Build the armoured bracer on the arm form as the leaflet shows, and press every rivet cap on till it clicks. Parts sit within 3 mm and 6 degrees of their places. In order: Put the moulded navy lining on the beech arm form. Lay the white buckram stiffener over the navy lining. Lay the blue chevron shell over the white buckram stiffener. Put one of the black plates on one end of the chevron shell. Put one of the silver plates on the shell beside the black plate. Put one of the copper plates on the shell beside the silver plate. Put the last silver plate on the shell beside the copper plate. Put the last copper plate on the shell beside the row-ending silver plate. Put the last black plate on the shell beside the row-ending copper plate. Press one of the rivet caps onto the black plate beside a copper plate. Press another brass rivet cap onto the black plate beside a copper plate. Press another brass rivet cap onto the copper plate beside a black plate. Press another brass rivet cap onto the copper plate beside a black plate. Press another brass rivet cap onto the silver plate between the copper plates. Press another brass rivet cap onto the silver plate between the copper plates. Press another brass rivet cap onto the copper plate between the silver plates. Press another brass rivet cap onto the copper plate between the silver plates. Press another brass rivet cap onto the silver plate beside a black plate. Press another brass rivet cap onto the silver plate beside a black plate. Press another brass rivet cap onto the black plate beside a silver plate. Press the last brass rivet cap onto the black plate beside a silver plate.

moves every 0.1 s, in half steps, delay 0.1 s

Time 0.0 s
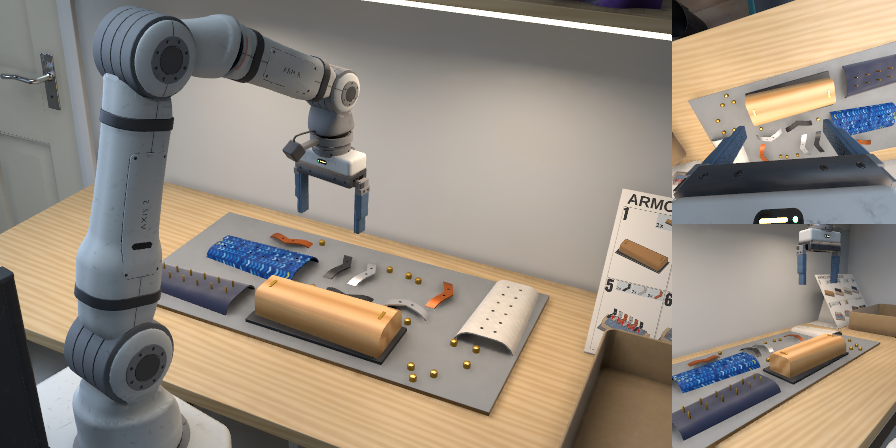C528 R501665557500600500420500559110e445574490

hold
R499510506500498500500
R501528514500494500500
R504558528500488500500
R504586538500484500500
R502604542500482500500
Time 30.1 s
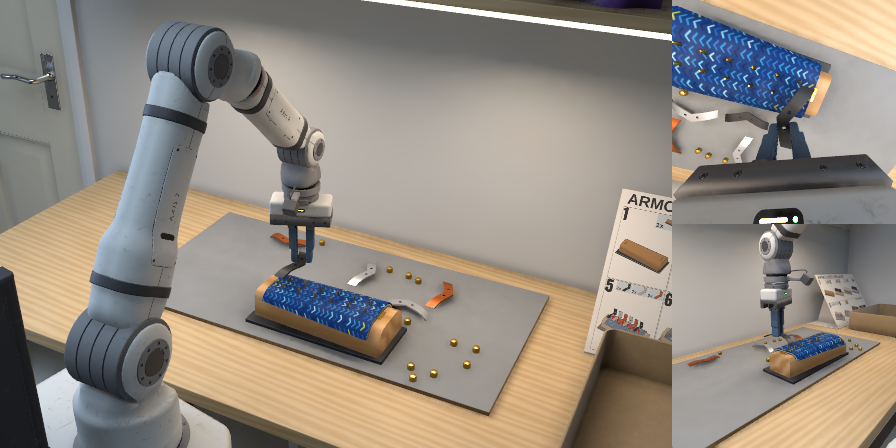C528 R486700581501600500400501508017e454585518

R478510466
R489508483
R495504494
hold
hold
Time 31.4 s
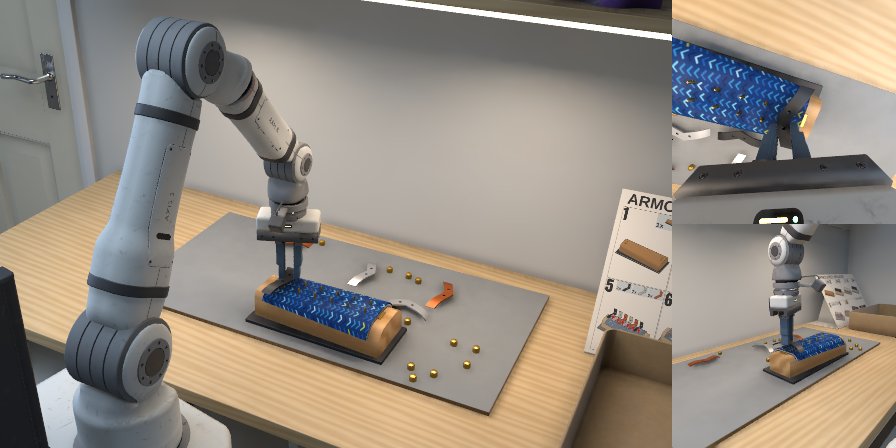C528 R482704575500600500400500508017e451583514

R500512500
R500508500
hold
hold
R500500500500500500510
R500500500500500500504
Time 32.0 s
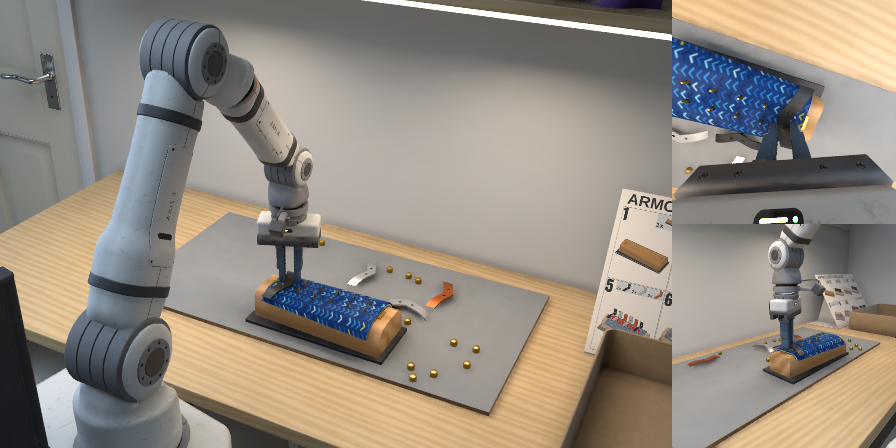C528 R482706575500600500400500508017e452583516

R500496500
R501480502
R508466507500506500508
R529468523500518500500
R553482542500532500500
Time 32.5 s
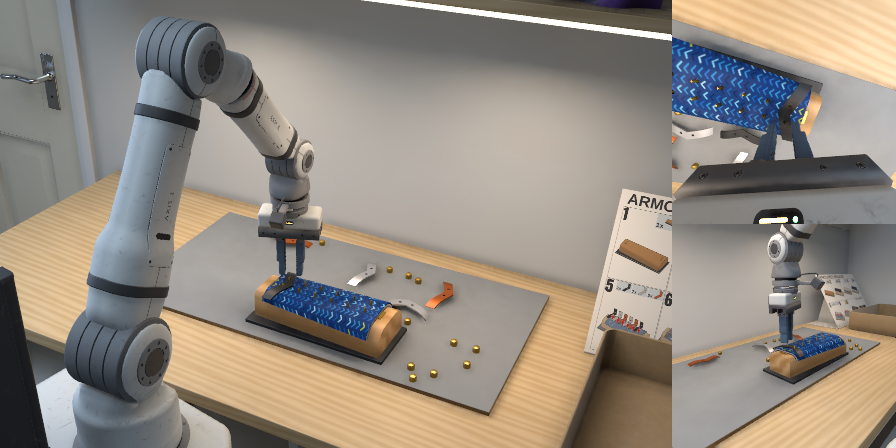C528 R484702576500600500401500511021e451582514

R578496560500546500500
R590506572500556500500
R595514575500560500500
R591524573500558500500
R584538564502552499500
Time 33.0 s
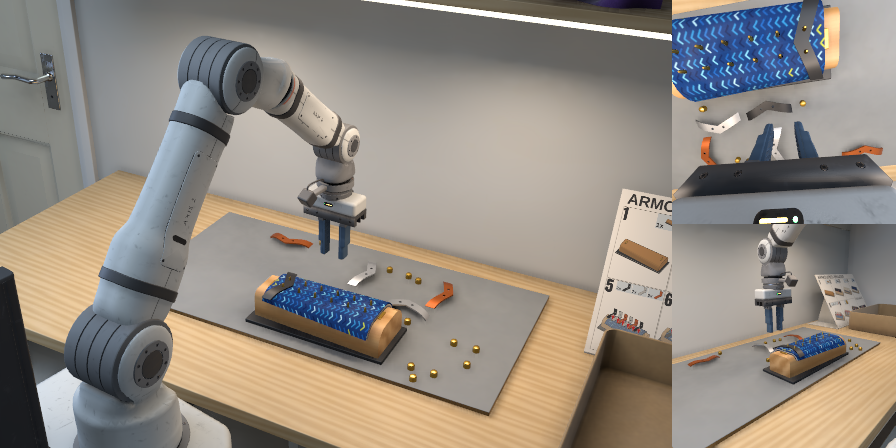C528 R505702593500600500416500554029e462592525

R568552553502542499500
R544554534502528499500
R523548520502514499500
R508534507502506499500
R502522503
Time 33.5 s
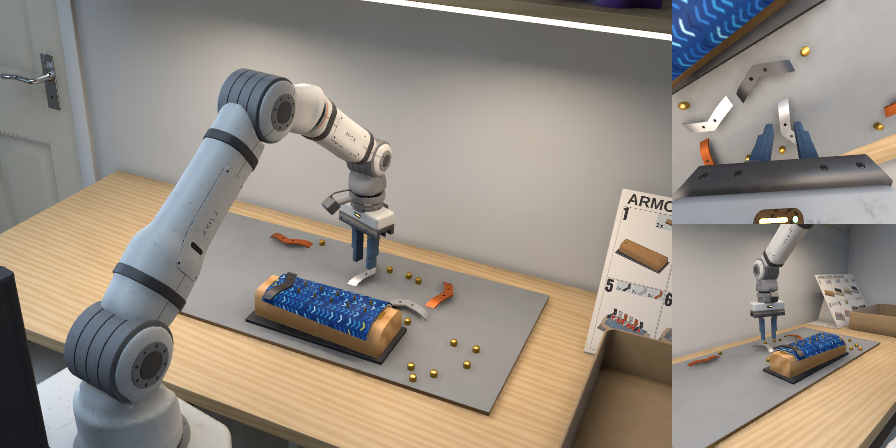C528 R518714603500600500434500575029e474607537

R500510500
hold
hold
R500498500
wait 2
R500502500
